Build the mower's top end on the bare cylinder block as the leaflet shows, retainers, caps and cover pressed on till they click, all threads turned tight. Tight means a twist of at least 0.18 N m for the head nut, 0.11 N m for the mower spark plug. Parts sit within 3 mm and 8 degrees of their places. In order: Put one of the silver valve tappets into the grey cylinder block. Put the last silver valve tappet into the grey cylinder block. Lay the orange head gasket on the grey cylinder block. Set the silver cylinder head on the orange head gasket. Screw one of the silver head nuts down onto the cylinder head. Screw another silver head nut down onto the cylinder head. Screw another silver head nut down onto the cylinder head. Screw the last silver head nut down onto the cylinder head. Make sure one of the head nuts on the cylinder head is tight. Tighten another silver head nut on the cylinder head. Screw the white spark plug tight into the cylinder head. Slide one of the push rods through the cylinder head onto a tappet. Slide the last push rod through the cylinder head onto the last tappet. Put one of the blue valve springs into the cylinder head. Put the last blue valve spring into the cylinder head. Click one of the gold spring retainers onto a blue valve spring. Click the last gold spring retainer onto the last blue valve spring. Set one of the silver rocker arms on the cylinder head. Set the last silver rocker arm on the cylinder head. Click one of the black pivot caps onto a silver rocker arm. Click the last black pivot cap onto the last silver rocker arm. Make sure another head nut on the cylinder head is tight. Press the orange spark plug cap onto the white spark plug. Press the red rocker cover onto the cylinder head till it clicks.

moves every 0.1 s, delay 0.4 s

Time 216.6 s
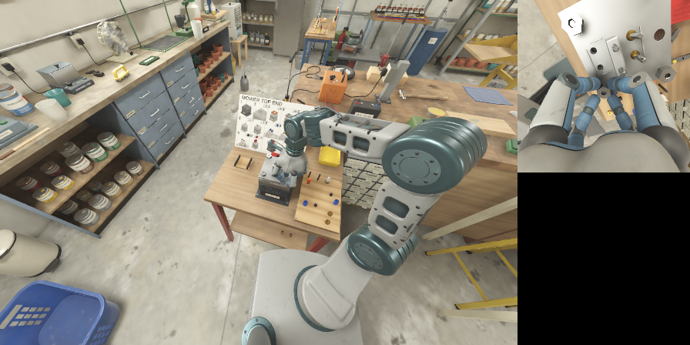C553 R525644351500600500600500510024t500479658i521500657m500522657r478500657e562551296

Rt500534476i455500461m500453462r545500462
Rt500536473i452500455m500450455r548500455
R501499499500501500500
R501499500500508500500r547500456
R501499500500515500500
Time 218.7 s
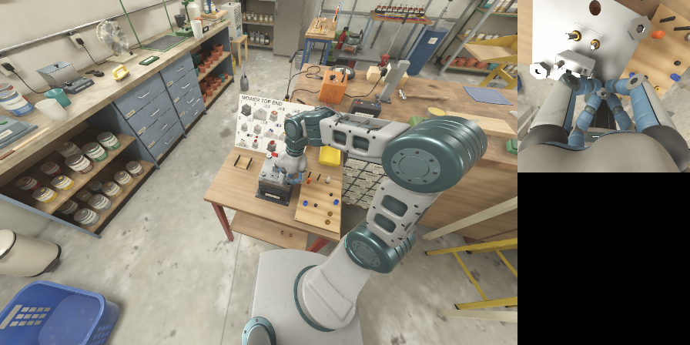C553 R525644351500600500575500434018t500482656i516500656m500519657r482500657e562550296

Rt500497500i503500500m500503500r497500500
Rt500496500i504500500m500504500r496500500
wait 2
Rt500499500i503500500
Rt500499500i503500500m500501500r499500500
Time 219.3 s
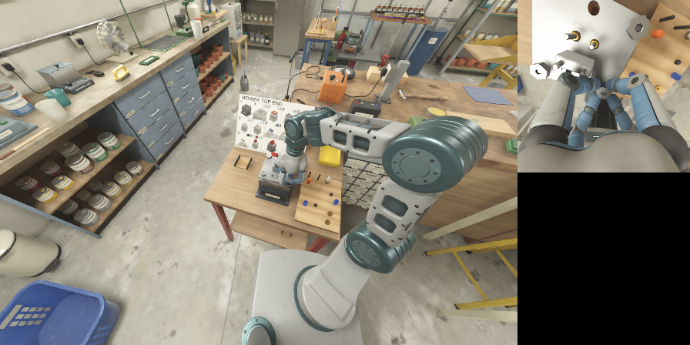C553 R526644351500600500574500433023t500479657i519500657m500522657r479500657e562550296

Rt500498500i503500500r498500500
R500500500500496500500
R500500500500477500500
R500500500500456500500i501500500
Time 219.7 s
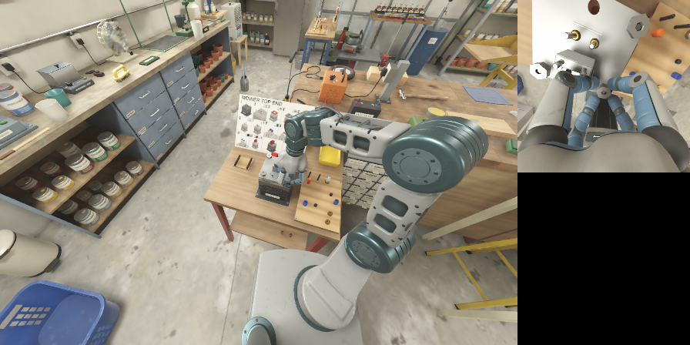C553 R525644351500600500574500433029t500477657i522500657m500524657r477500657e562550296

R500500500500446500500
R500500500500448500500t500504500i497500500m500495500r504500500
R500500500500467500500
R500500500500487500500
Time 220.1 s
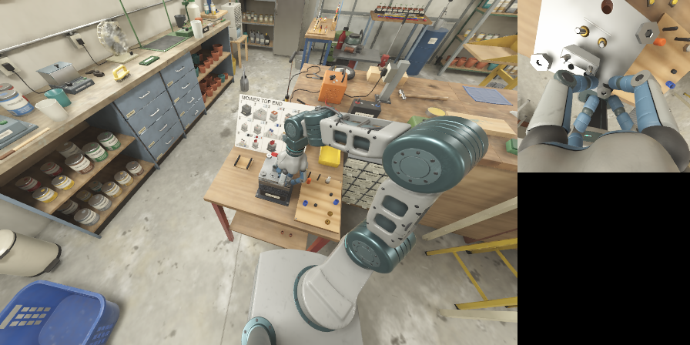C553 R525644351500600500587500452031t500475657i524500657m500525657r475500657e562550296

Rt500504501i497500501m500495500r504500501
Ri497500501m500501500r504500501
Rt500499500i496500500r504500500
Ri495500500m500500499r500500499
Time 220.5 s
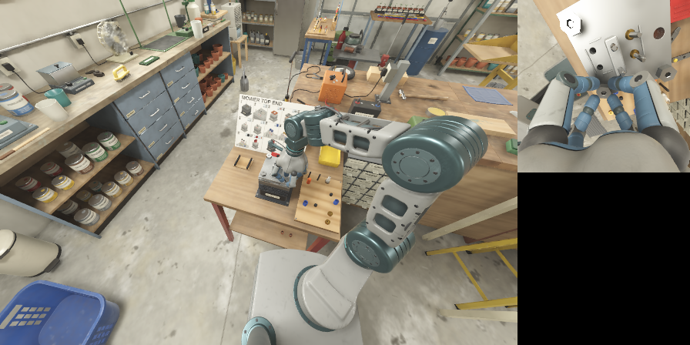C553 R525644351500600500600500510024t500478657i522500657m500522658r478500657e562550296

Rt500508496i490500495m500488495r511500494
Rt500523488i470500481m500467481r532500480
Rt500529483i461500470m500459471r542500470
Ri462500471r540500471
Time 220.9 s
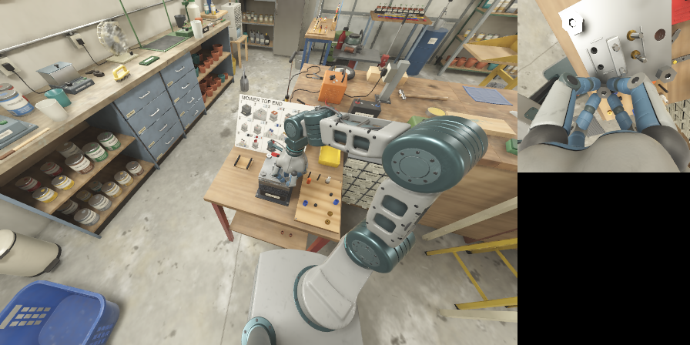C553 R525644351500600500599500510024t500479658i520500658m500522658r480500658e562550296

Rt500530481i458500466m500457467r544500466
Rt500532478i455500461m500454461r547500460
Rt500535474i452500455m500451455r550500454
hold
R500499500500501500500
R500499500500507500500
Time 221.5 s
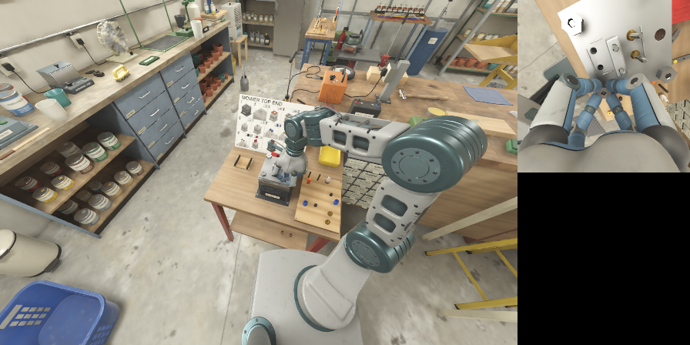C553 R525644351500600500600500510017t500483656i517500657m500519657r482500657e562550296

R500499500500514500500
R500499500500518500500
R500499500500520500500
R500499500500520500500
R500499500500519500500e503503498
R500499500501516500500
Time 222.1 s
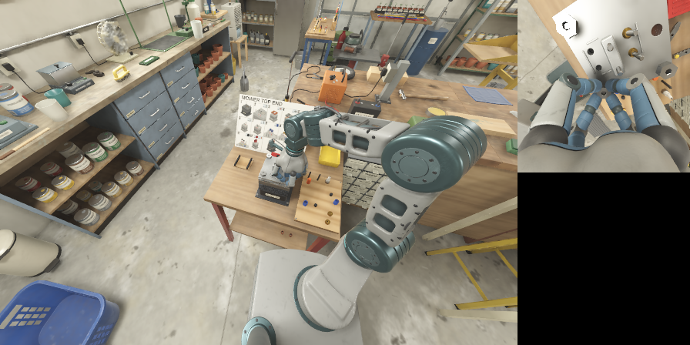C553 R525645351500600500600500500016t500483656i517500657m500518657r482500657e562550296

R501499500501512500500t500533476
R502499500500509500500
R503499499500508500500t500529479i452501454m500449454r551500452
R504499498500507500500
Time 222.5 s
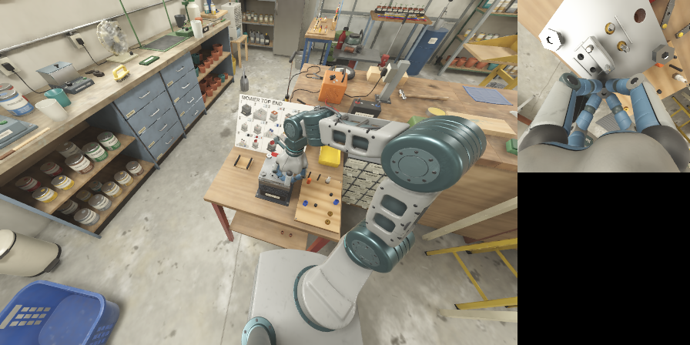C553 R525644351500600499597500474015t500484655i517500657m500519657r482500657e562551296

R504499498499508500500
R505500498499512500500t500527481i452501454m500447452r549501453
R505500498500517500500i452502454r549501452
R505501496500520500500t500522485i454502455m500445450r549502452
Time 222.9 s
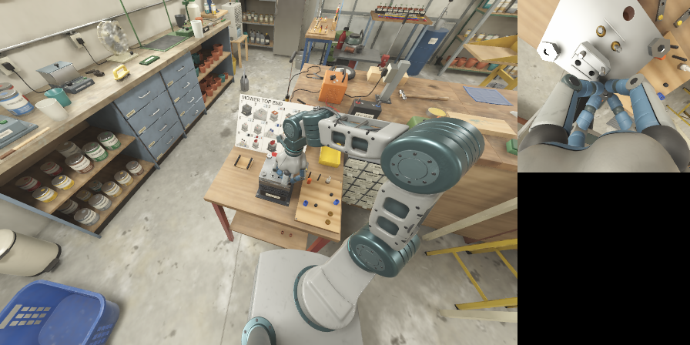C553 R525644351500600501592500461015t500488654i516500657m500522658r483500657e562551296

R506502496499519500500t500522484i455500457m500445451r548500455
R506502496499513499500
R505502495
R504505495498503499500t500523482i458500461r546500457
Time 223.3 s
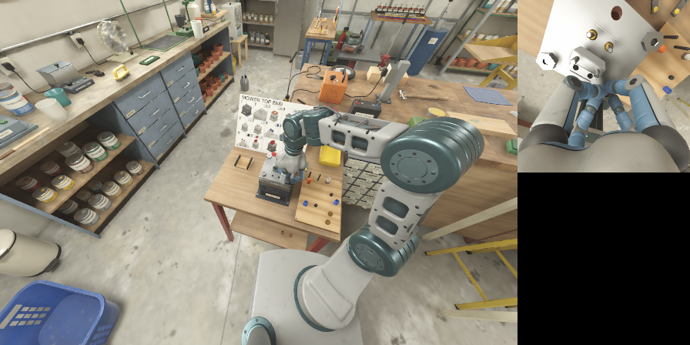C553 R525644352500600501585501447011t500494650i515500656m500524659r484500657e562551296

hold
Rt500525480i458500460m500452458
R500500500500500500500
hold
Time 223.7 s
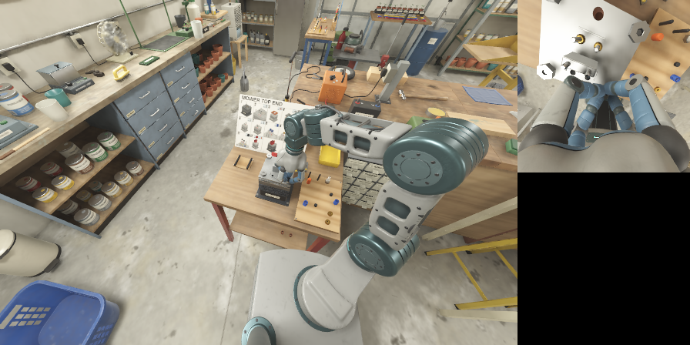C553 R525643352499600502574502433011t500493652i512500654m500523658r487500654e563551295

hold
hold
Rt500524480r544500458
Rt500518486i465500470m500459468r537500469
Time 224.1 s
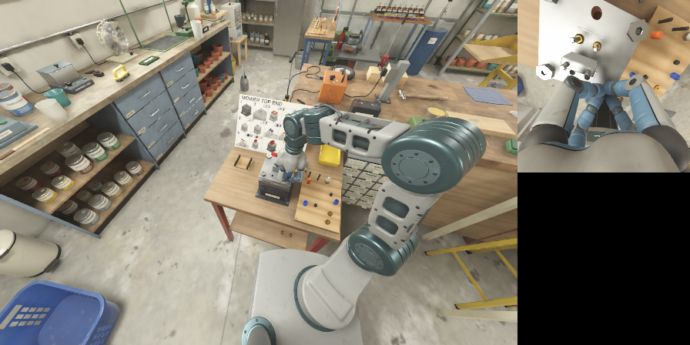C553 R525643352500600500574500433007t500492652i512500654m500518656r487500655e562551296

Rt500502497i486500490m500480488r516500489
Rt500486504i508500502m500502500r493500501
Rt500482506i514500504m500507502r487500503
R500500500t500483506i514500504m500509503r485500504
Rt500493502i511500503m500510503r490500503
Ri503500500m500507502r497500500
Rm500502501
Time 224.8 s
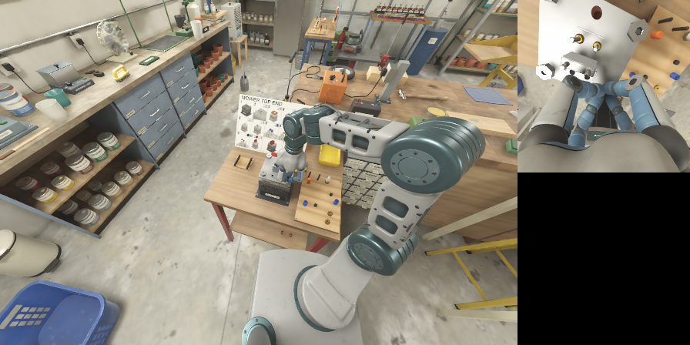C553 R525643352500600500574500433008t500491651i513500654m500518655r487500654e562551296

Ri499500500m500499500r501500500
R500500500500499500500m500497499
R501503499499481500500
R503506497499459499500
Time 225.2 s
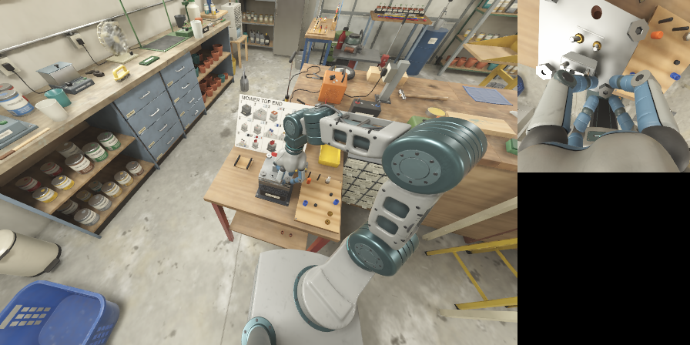C553 R525643352500600501574501433034t500475657i526500658m500527658r474500658e562551296

R502505497500447500500
R500501499500445500500t500503500i496500500m500497500r504500500
R500500500500462500500t500504500i494500500m500495500r506500500
R500500500500484500500t500504500
